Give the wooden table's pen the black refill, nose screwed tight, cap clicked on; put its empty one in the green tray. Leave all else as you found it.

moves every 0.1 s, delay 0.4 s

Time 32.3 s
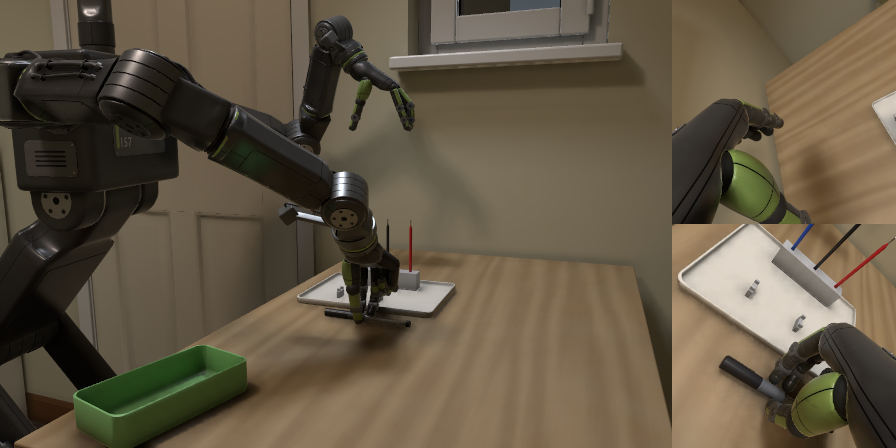C510 R511577479500600500541500591013t515532624i524559626m506560625r490540566l479539560e442493435 L524504568499600500403499526096t515512623i521394624m504394625r487393622l472396602e478513617

Rt501511497i499495498m500497498r500500497l500500497
Rl501500497
Rt501511497i499494498m500496498r500500497
Rr500500497l501501497
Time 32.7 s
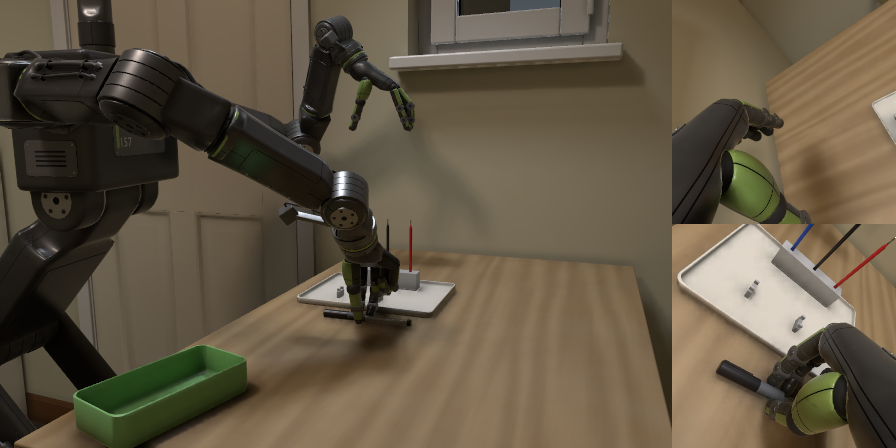C510 R511577479500600500541500591010t515532625i524557626m506557626r490540566l479539560e442492435 L524504569499600500403499526096t515512623i521394624m504394625r487393622l472396602e478513617

hold
Rt502510497r500500497
Rr500500497l500500498
hold
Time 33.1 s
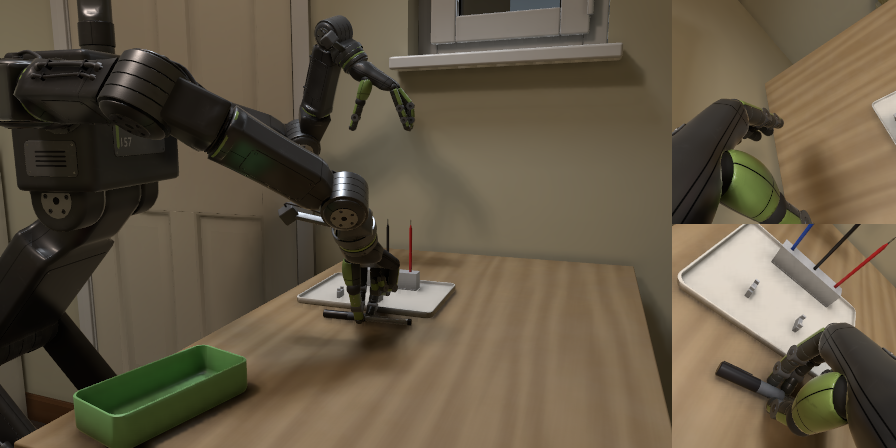C510 R511577479500600500541500591008t515534625i524556626m506557625r490540562l479539556e442493435 L524504568499600500403499526096t515512623i521394624m504394625r487393622l472396602e478513617

Rr500501497l500500498
hold
hold
R493500498r499501499l500501499
R487499496
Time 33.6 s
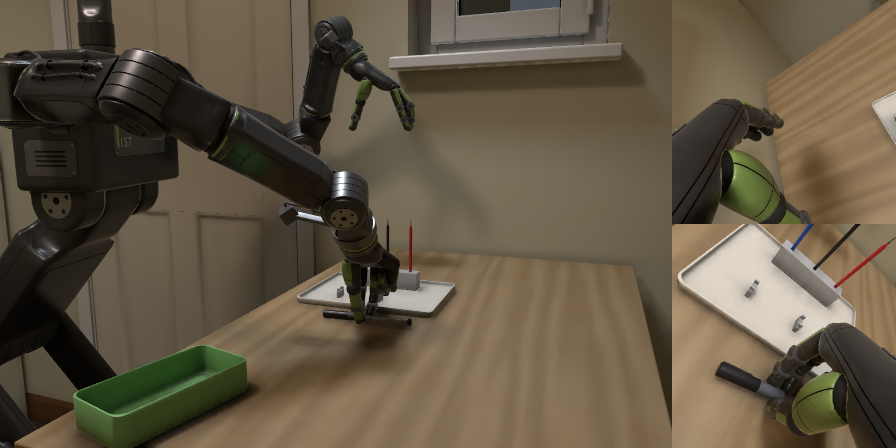C510 R511577479500600500541500591008t515534624i524556626m506557625r491541558l479540553e442492435 L524504568499600500403499526096t515512623i521394624m504394625r487393622l472396602e478513617

R481499492
R476500490r500502499l500501499
R474499490
R474499491
R474499490
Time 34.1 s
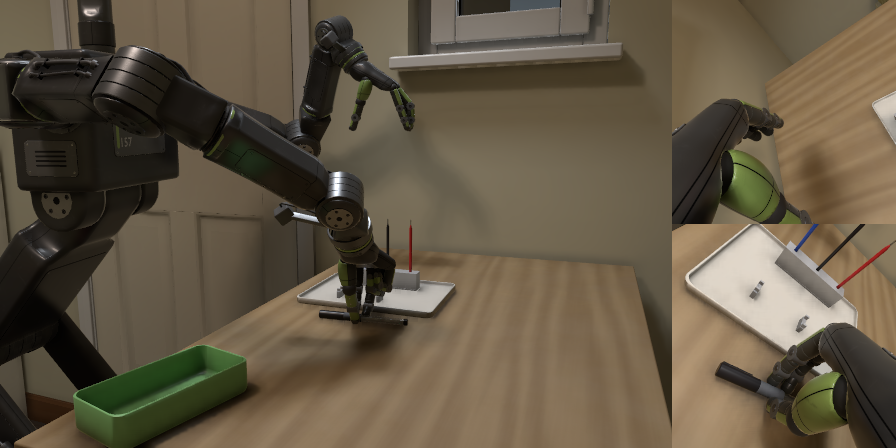C510 R509577479500600500540500591008t515534624i524556626m506557625r490542557l479541552e440491433 L524504569499600500403499526096t515512623i521394624m504394625r487393622l472396602e478513617

R474499490
R474499491
R475499491
R475499490e480503485
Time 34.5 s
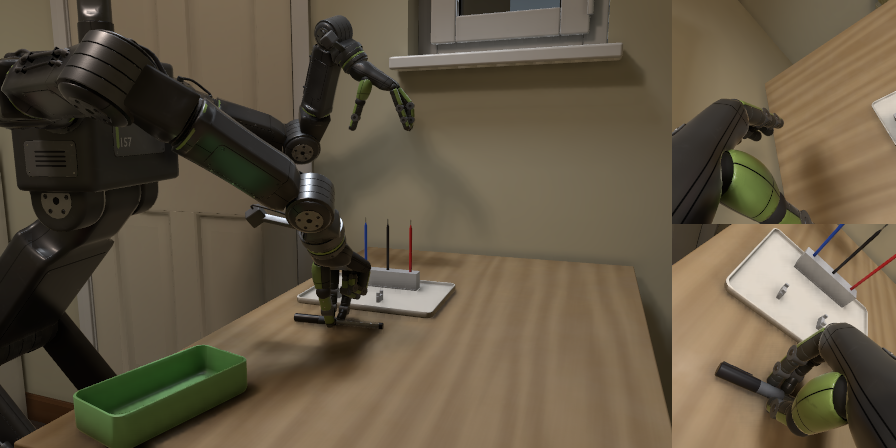C510 R498577474500600500541500591008t515534624i524556626m506557625r490543556l478542551e433488426 L524504568499600500403499526096t515512623i521394624m504394625r487393622l472396602e478513617

R475499491e476508483
R474499491e475507484
R474499491e476505486
R474500491e475506487
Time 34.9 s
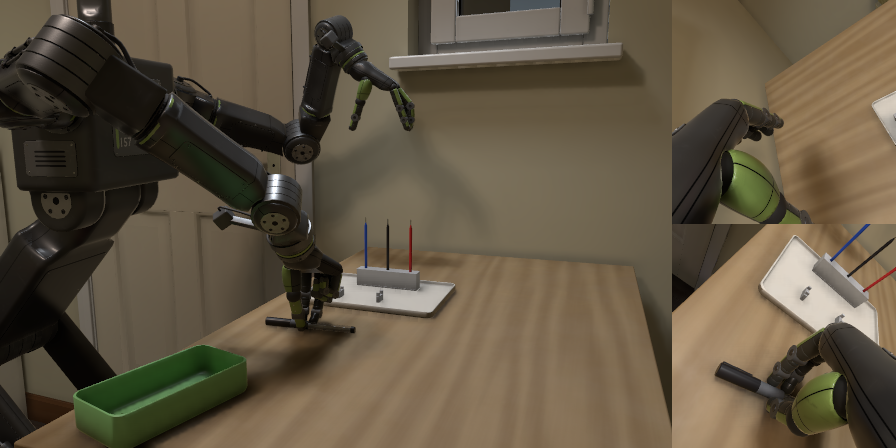C510 R487577470500600500541500591008t515534624i524556626m506557625r490543556l478542551e425485419 L524504568499600500403499526096t515512623i521394624m504394625r487393622l472396602e478513617

R475499491e475505488
R475499491e474505488
R476499491
R480499493
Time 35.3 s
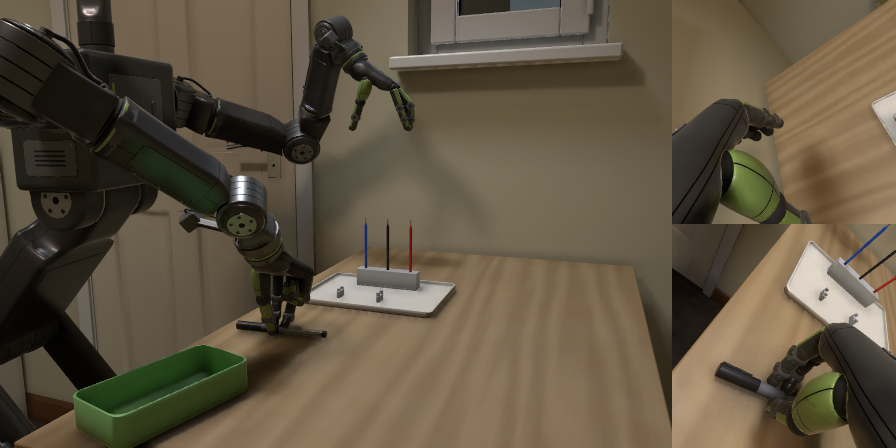C510 R476577466500600500541500591008t515534624i524556626m506557625r490543556l478542551e414487412 L524504568499600500404499526096t515512623i521394624m504394625r487393622l472396602e478513617

R486499495
R492499498t503510498e491504497
Re497503499
R499499500
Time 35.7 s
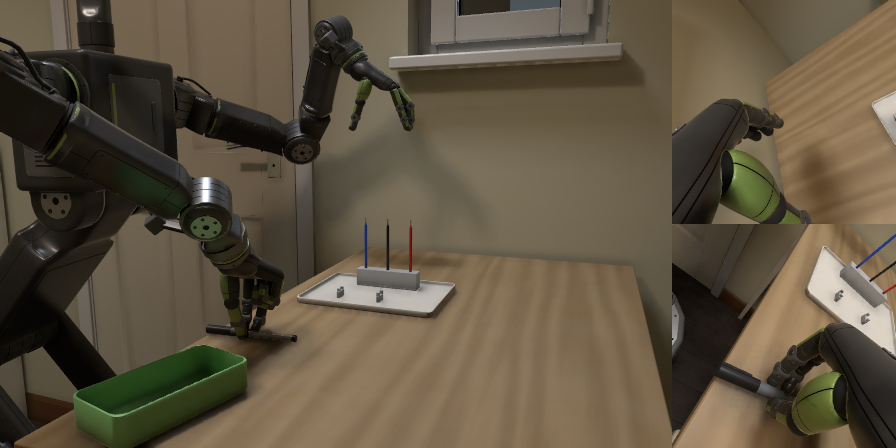C510 R464577461500600500541500591008t515534624i524556626m506557625r490543556l478542551e401489407 L524504568499600500403499526096t515512623i521394624m504394625r487393622l472396602e478513617

hold
hold
R500499501
B500499500
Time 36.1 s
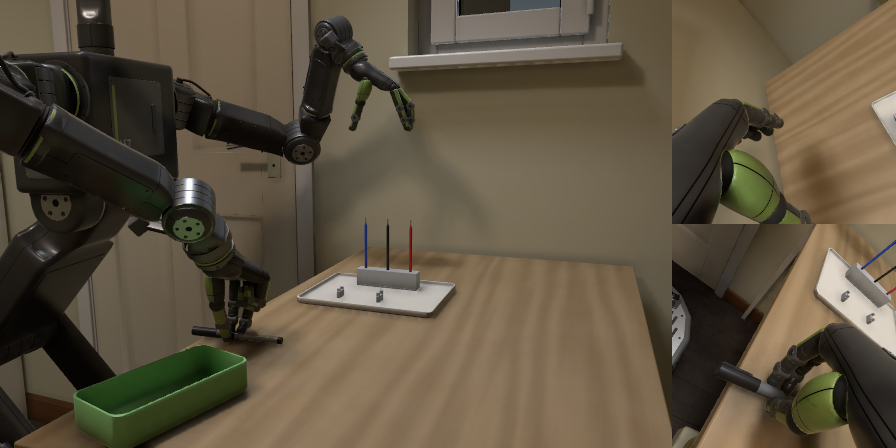C510 R462577460500600500541500591008t516534625i524556626m506557625r490543556l478542551e398490406 L524504568499600500403499526096t515512623i521394624m504394625r487393622l472396602e479513617

R501499502 B499498500
R501499502 B498498500
R501499503 B498497500
R502499504 B498496500
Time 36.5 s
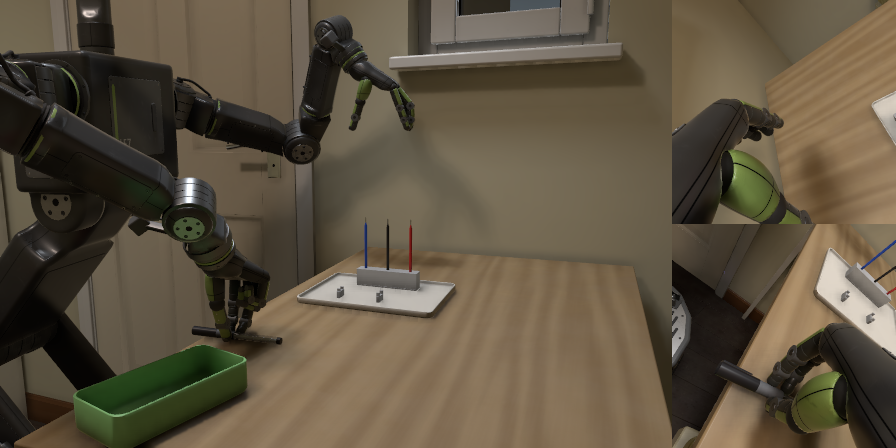C510 R462577460500600500540501591008t516534625i524556626m506557625r490543556l478542551e399490406 L524504568499600500403499526096t515512623i521394624m504394625r487393622l472396602e479513617

R503500503 B498496500
R503500504 B498495500
R503499505 B497495500
R504499505 B497494500
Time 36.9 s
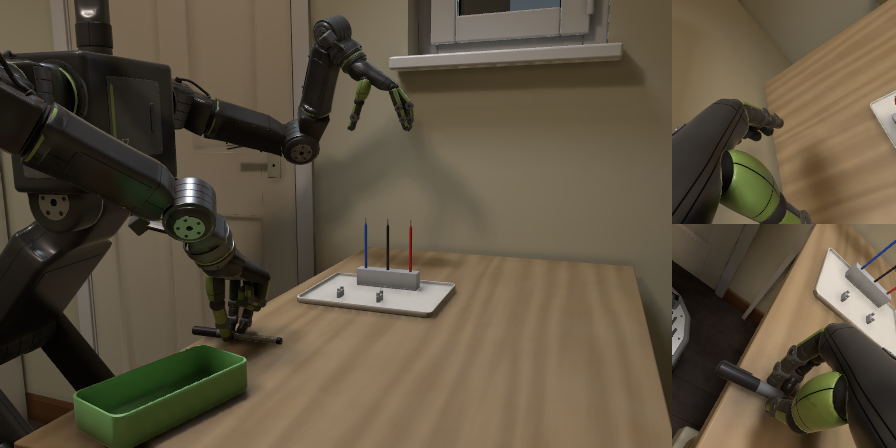C510 R462577461500600500540501591007t516534625i524556626m506557625r490543556l478542551e399490406 L523504567499600500403499526096t515512623i521394624m504394625r487393622l472396602e477513616

R504499506 B497493500
R505500506 B496493500
R505500506 B496493500
R505499507t501510496m500497499 B496492500
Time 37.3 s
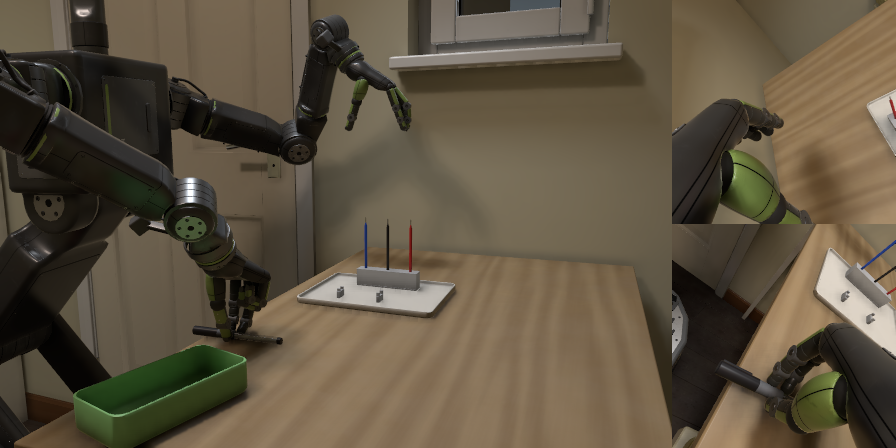C510 R462577460500600500541501591007t516534625i524556626m506557625r490543556l478542551e400489404 L522504566499600501403499526096t515512623i521394624m504394625r487393622l472396602e476513614

R506499508 B495491500
R507499508 B495490500
R506499508 B495490500
R507499508 B495490500
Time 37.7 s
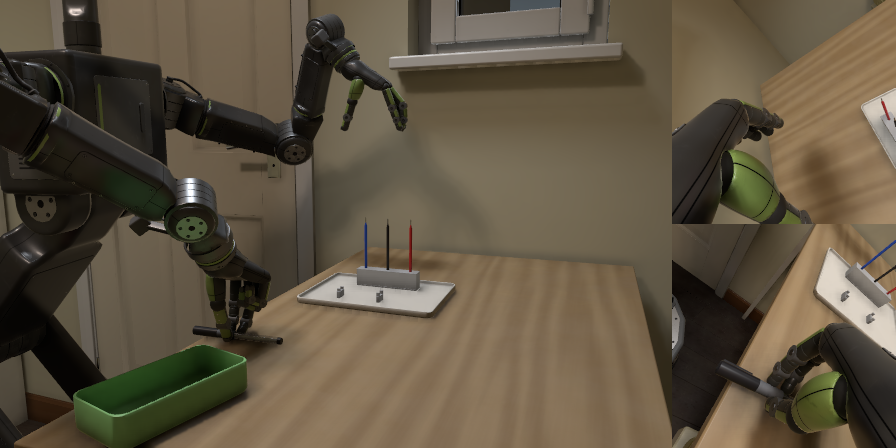C510 R462577460500600500541500591007t516534625i524556626m506557625r490543556l478542551e400489403 L520504563499600500403499526096t515512623i521394624m504394625r487393622l472396602e474513612

R508499509 B494489500
R508499510 B494488500
R508499510 B494488500
R508499510 B494488500
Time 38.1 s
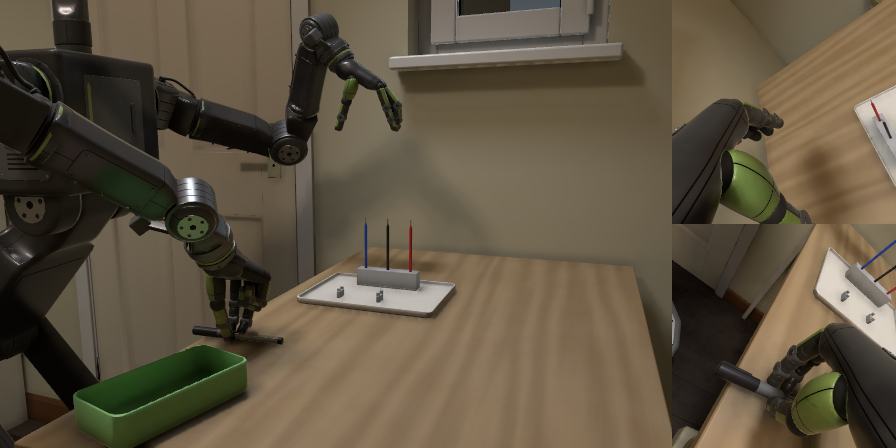C510 R462577460500600500541501591007t516534624i524556626m507557625r490543556l478542551e402489402 L516504560499600500403499526096t515512623i521394624m504394625r487393622l472396602e471513608

R509499510 B493488500
R509499511 B493487500
R509499512 B493487500
R509500511 B493486500
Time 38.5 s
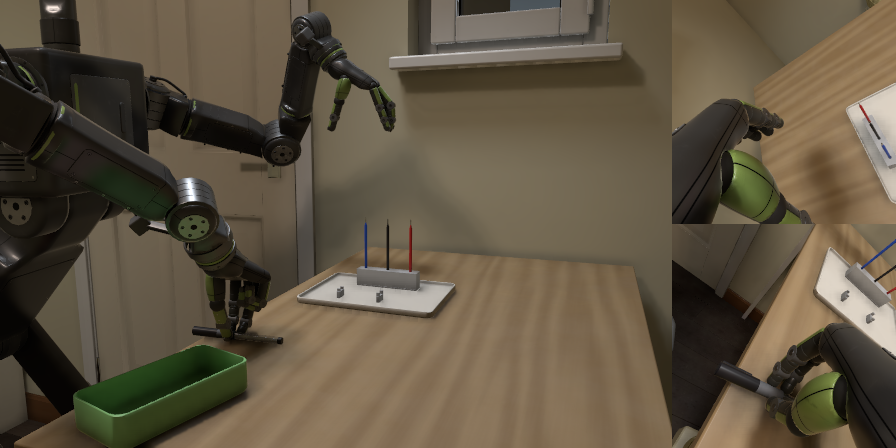C510 R462577460500600500540501591007t516534624i524556626m507557625r490543556l478542551e403489400 L512504556499600500403499526096t515512623i521394624m504394625r487393622l472396602e467513604

R510500511 B493486500
R510499511 B493486500
R510499511 B493486500
R510500512 B492485500
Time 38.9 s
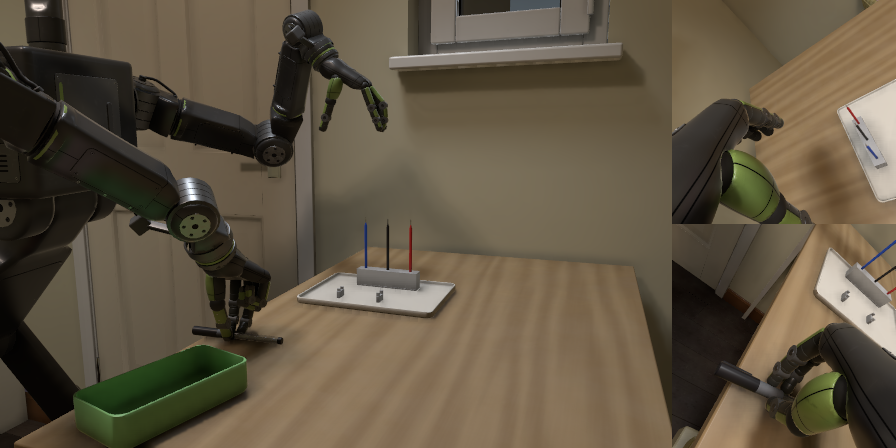C510 R462577461500600500540501591007t516534624i524556626m507557625r490543556l478542551e404489398 L508504551499600500403499526096t515512623i521394624m504394625r487393622l472396602e462513600

R510499512 B492485500
R510499512 B492485500
R510500512 B492485500
R511500512 B492485500
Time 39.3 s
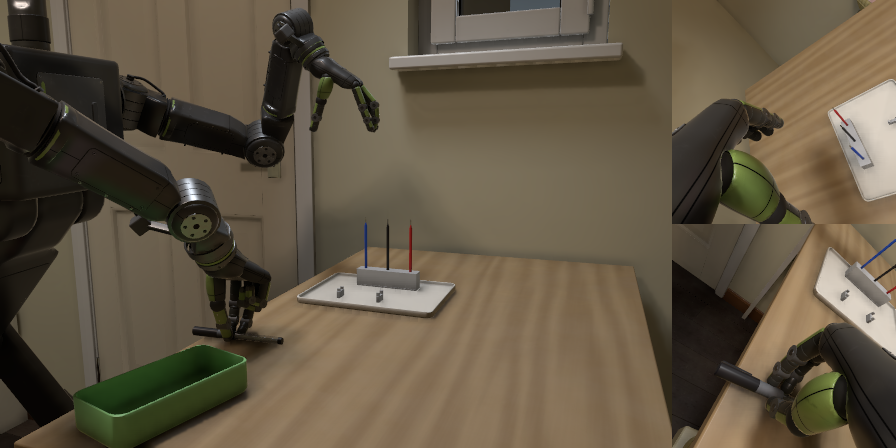C510 R462577460500600500541501591007t516534624i524556626m507557625r490543556l478542551e405489397 L503504546499600500403499526096t515512623i521394624m504394625r487393622l472396602e458513594

R511500512 B492485500
R511500513 B492485500
R511499513 B492485500
R511499512 B492484500
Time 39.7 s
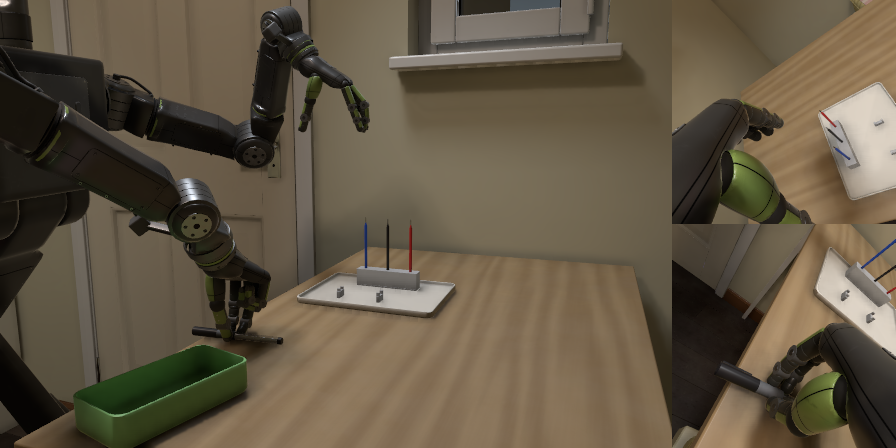C510 R462577460500600500541500591007t516534624i524556626m507557625r490543556l478542551e405490396 L498504541499600500403499526096t515512623i521394624m504394625r487393622l472396602e452513589

R511500512 B492484500
R510500512 B492485501
R510500512 B492485500
R510500512 B492485500
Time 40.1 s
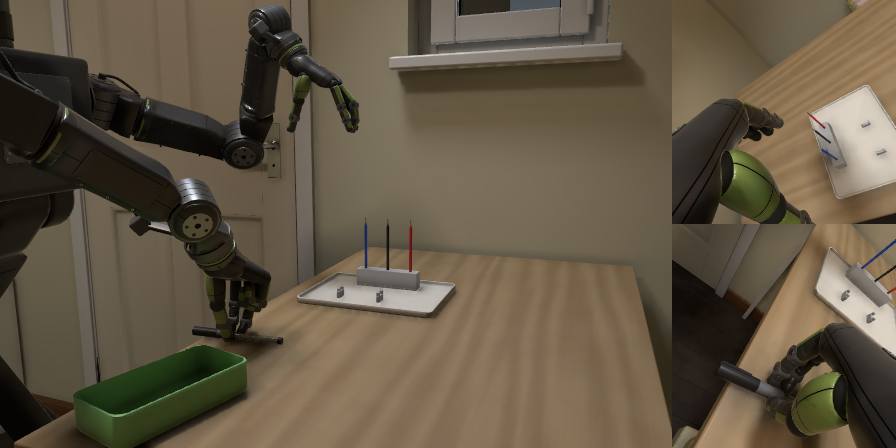C510 R462577461500600500541501591007t516534624i524556626m507557625r490543556l478542551e405491395 L493504535499600500403499526096t515512623i521394624m504394625r487393622l472396602e447513584

R510500512 B493485500
R510500512 B493485500
R510500511 B492486500
R510500511 B492486500
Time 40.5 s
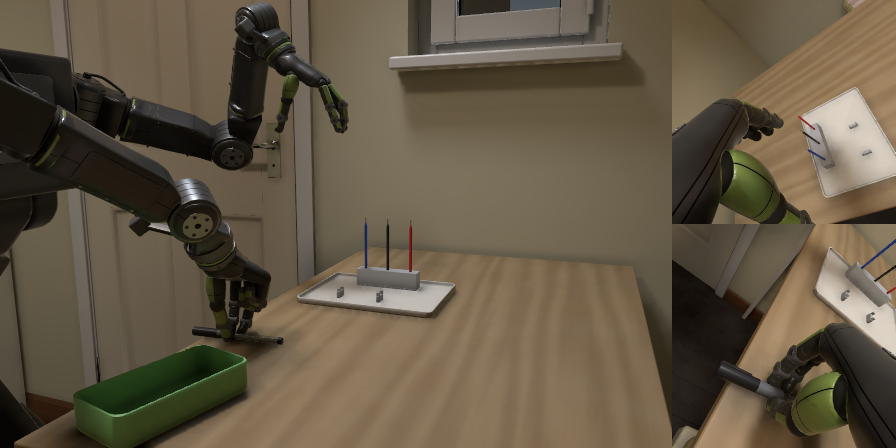C510 R462577461500600500541500591007t516534624i524556626m507557625r490543556l478542551e404492395 L488504530499600500403499526096t515512623i521394624m504394625r487393622l472396602e442513578

R510500511 B493486500
R510500511 B493486500
R510500511 B493486500
R509500510 B493487500
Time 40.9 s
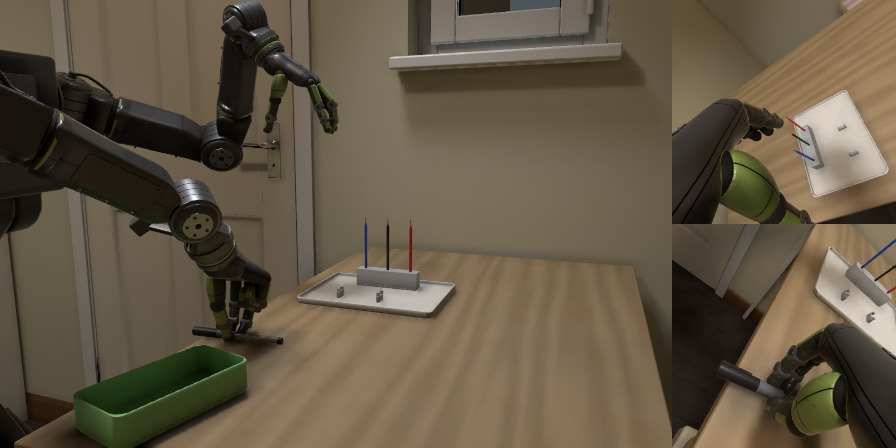C510 R462577460499600500540500591007t516534624i524556626m507557625r490543556l478542551e403493395 L483504524499600500403499526096t515512623i521394624m504394625r487393622l472396602e437513573

R509500510 B493487500
R509500510 B493487500
R508500509 B494488500
R508500508 B494489500
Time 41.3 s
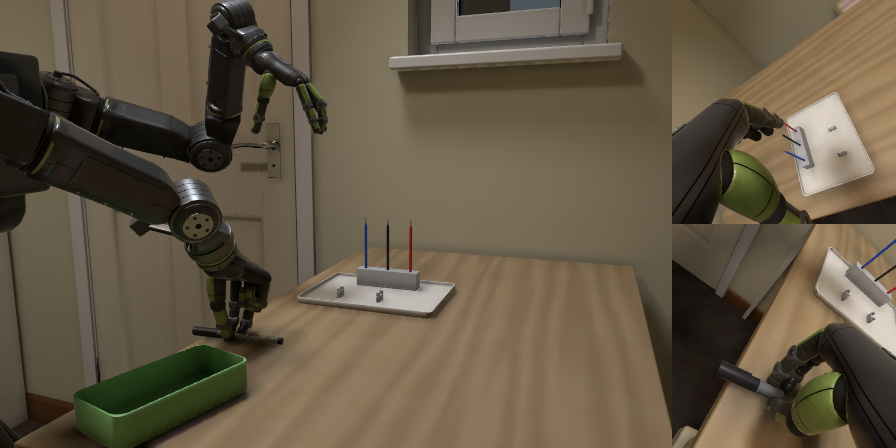C510 R462577461499600500540500591007t516534624i524556626m507557625r490543556l478542551e402495396 L478504519499600500403499526096t515512623i521394624m504394625r487393622l472396602e432513567

R508500509 B494489500
R507500508 B494489500
R507500508 B495489500
R506500507 B495490500
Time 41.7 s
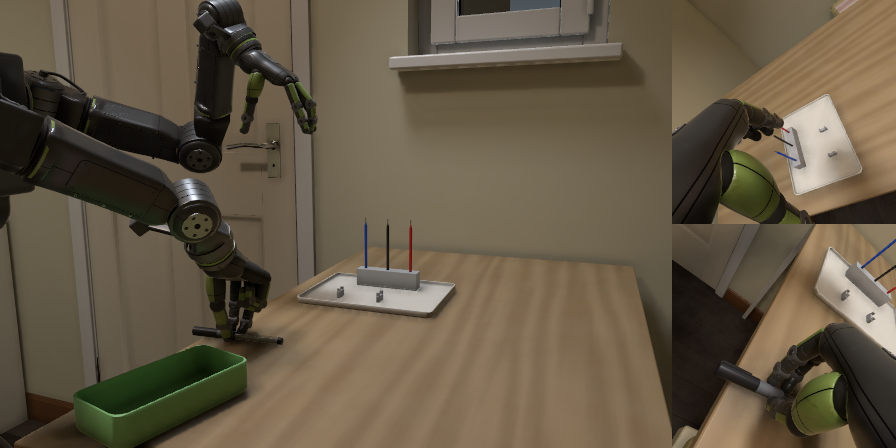C510 R462577461500600500541500591007t516534624i524556626m507557625r490543556l478542551e400497396 L474504515499600500403499526096t515512623i521394624m504394625r487393622l472396602e428513563

R506500506 B495491500
R506500506 B495491500
R505500506 B496492500
R504500505 B496493500
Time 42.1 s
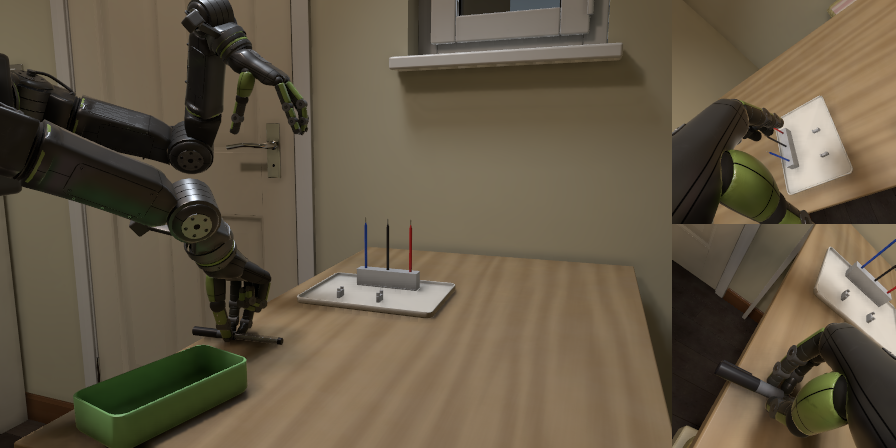C510 R462577461500600500540500591007t516534624i524556626m507557625r490543556l478542551e398499398 L470504511499600500403499526096t515512623i521394624m504394625r487393622l472396602e424513559

R505500505 B496493500
R504500504 B497493500
R503500504 B497494500
R503500503 B497495500
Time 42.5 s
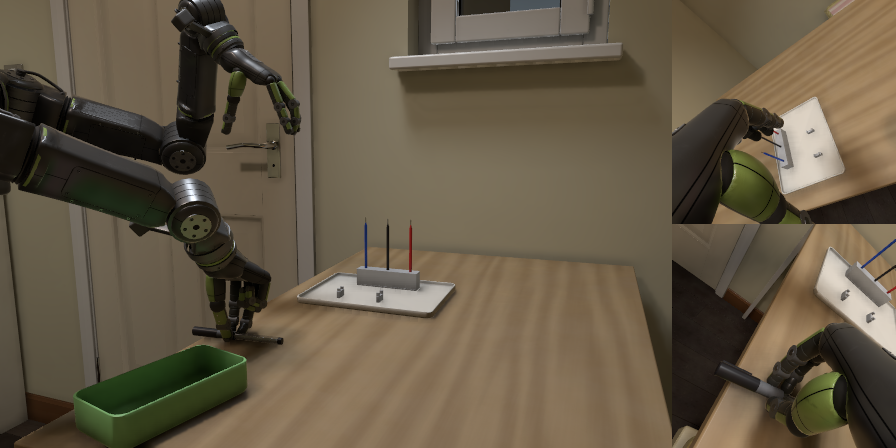C510 R462577461500600500541500591007t516534624i524556626m507557625r490543556l478542551e396500399 L467504508499600500403499526096t515512623i521394624m504394625r487393622l472396602e421513556

R502500503 B498495500
R502500502 B498496500
R502500501 B498497500
R501500501 B499497500
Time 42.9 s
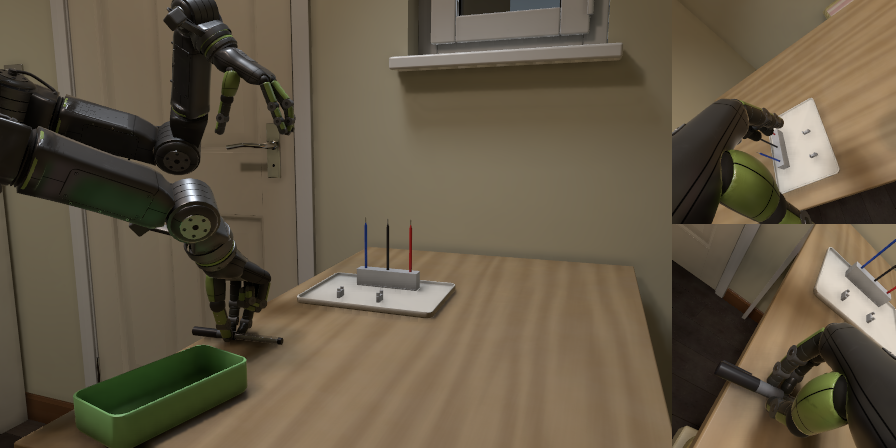C510 R462577461499600500541500591007t516534624i524556626m507557625r490543556l478542551e395502400 L465504505499600500403499526096t515512623i521394624m504394625r487393622l472396602e419513553

R500500501 B499498500
R500500500 B499498500
Rt501509498i498493498m499496499
R499500499
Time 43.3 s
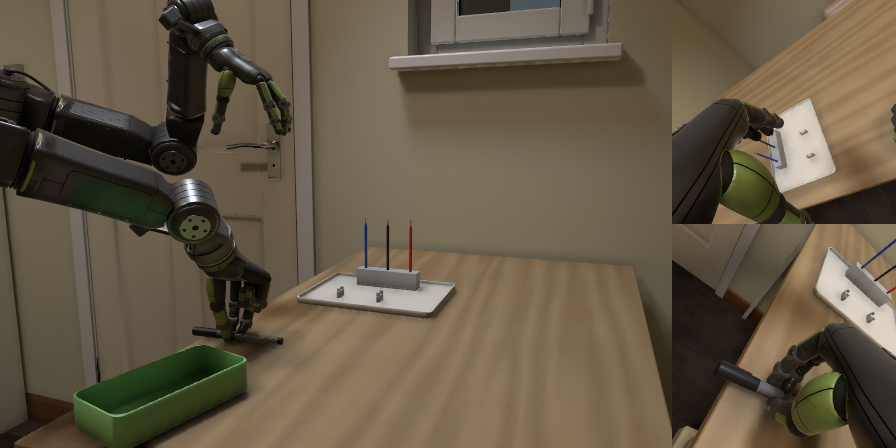C510 R462577461499600500541500591007t516534624i524556626m507557625r490543556l478542551e394502401 L463504504499600500403499526096t515512623i521394624m504394625r487393622l472396602e417513552

hold
hold
hold
R499499499
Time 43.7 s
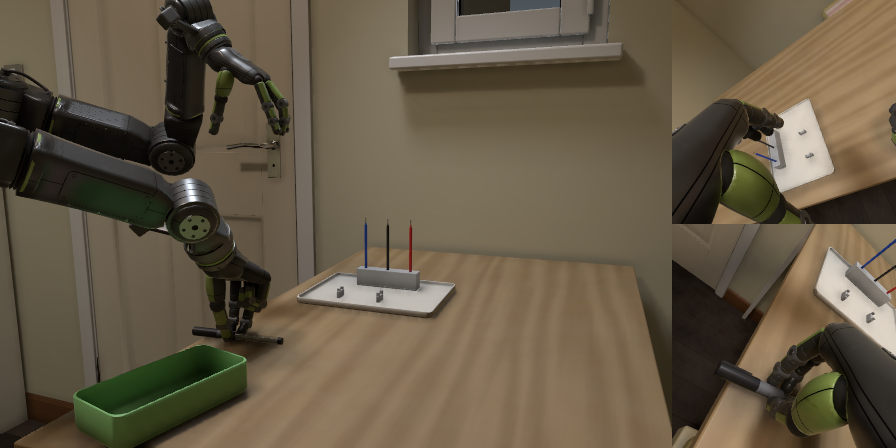C510 R462577461500600500541500591007t516534624i524556626m507557625r490543556l478542551e394503401 L463504503499600500403499526096t515512623i521394624m504394625r487393622l472396602e417513551

hold
Li501500500m501500500r500516501l500505502
Li502500500r500543492l502529507
Li502500500m502500500r502562465l506558491
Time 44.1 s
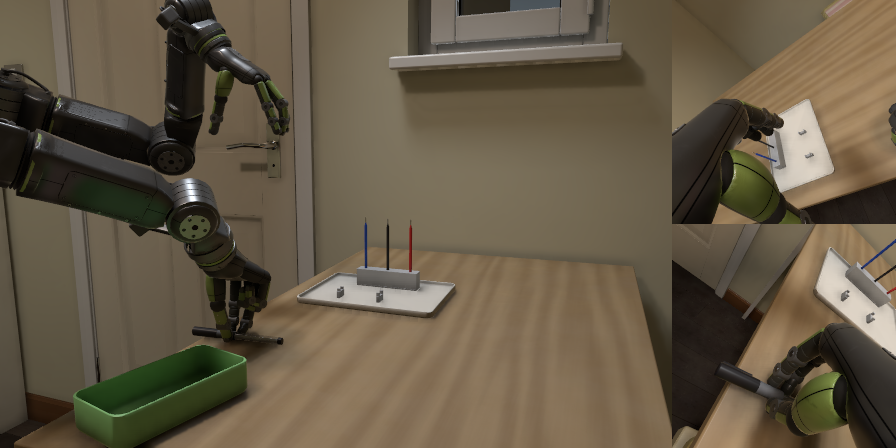C510 R462577461500600500541500591007t515534625i524555626m506556625r490543556l478542551e394503402 L463504503499600500403499526096t515512623i521394624m504394625r487393622l472396602e417513551

Lr503548448l507558463
Ll505533455
Ll501507467
Ll500500489
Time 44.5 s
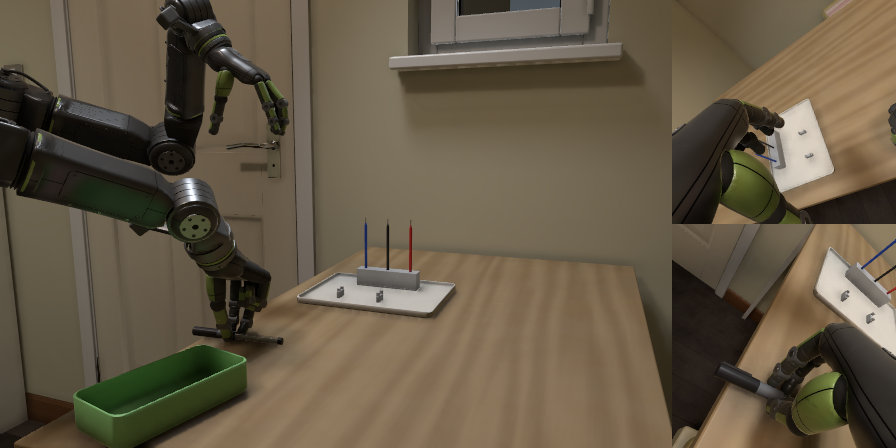C510 R462577461500600500541500591007t515533625i524555626m506556625r490543556l478542551e394502402 L463504503499600500403499526096t515512623i522395624m505394625r487425619l473415608e417513551

Lt500497501i501504501m500504500r500499495l500500495
R496499501500501500500 L501501499499501499500t500488501i501515501m500512500
R493499503500503500500 L503504497498501497500m500512500e496503507
R491500505500504500500 L504506497497501496500t500487500i500511500m500512500e494504511
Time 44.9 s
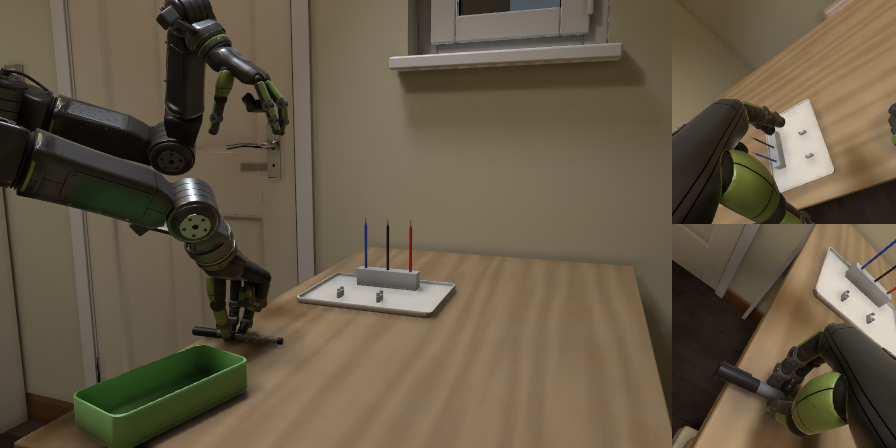C510 R462577461500600500541500591007t515533625i524555626m506556625r490543556l478542551e394502402 L463504503499600500403499526096t515512623i523394624m506394625r490461570l478461563e417513551

R490500506500505500500 L505507497496502495500t500489500i500511500m500512500e492506512
R489500506500505500500 L507509496495503494500t500487500i500512500m500512500e491510511
R490500506500504500500 L508510495495503493500t500486500i500511500m500512500
R494500503 L509513496494503491500t500489500i500512500m500512500
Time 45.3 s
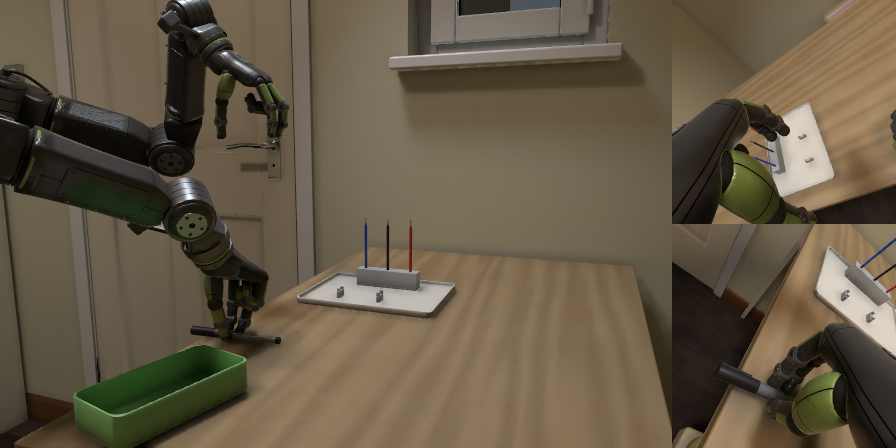C510 R460577462499600500543500590007t515533625i524555626m506556625r490543556l478542551e394501401 L464505502502600498404502527079t515501624i524409625m506405625r490460566l478461560e416514553

L511514497493504488500t500490500i500511500m500512500
L511514497493505486500t500491500i500506500m500505500
L510514498492505484500t500498500i500504500m500505500
L508514498492504481500t500497500m500503500
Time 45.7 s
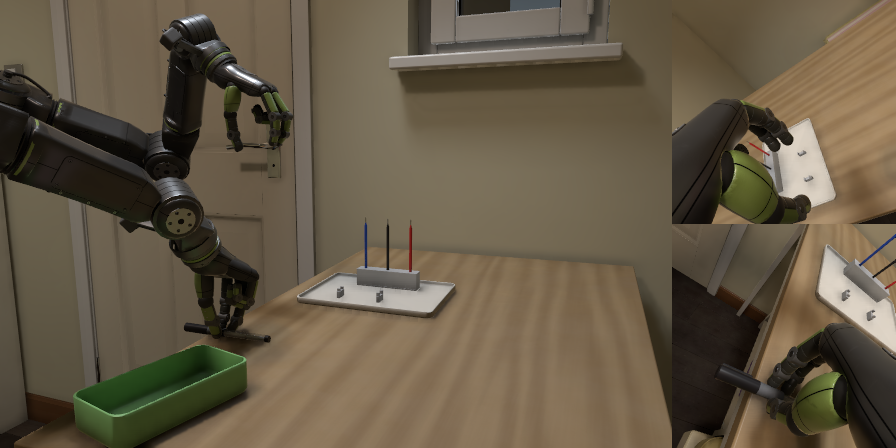C510 R457577465500600500549501587007t515533625i524555626m506556625r490543556l478542551e394497399 L468510500511599491406513531050t515486624i524422626m506420625r490460566l478461560e412518557

L507515499493504479500i500503500m500502500
L504515499493505477500t500491499i499504499m500504499r500500498l501499498
L500515499492505476500t500498500i500499500m500501500r500501500l501500500
L496517499492505476500i500498500r500500501
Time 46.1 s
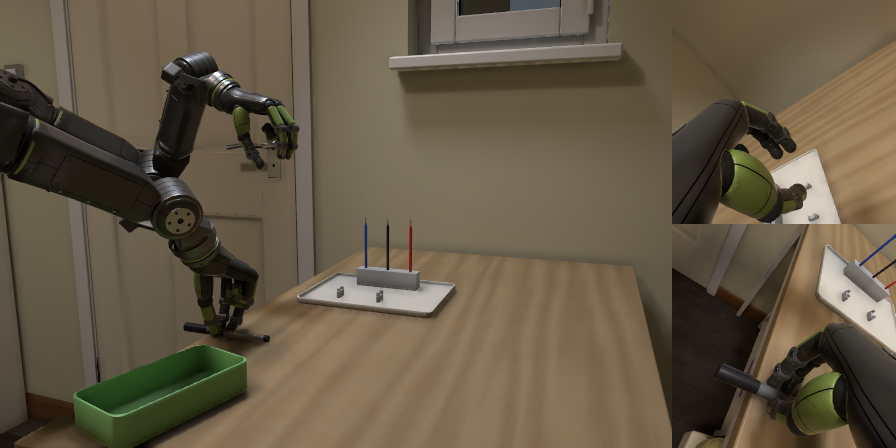C510 R457577465500600500549500587007t515533625i524555626m506556625r490543556l478542551e394497399 L474517499531592478414537535033t515478624i524431626m506429625r490460566l478461560e404528563

L493520499493504476500l500500501
L488525499493502477500
L484529498492501479500
L480535497492500481500
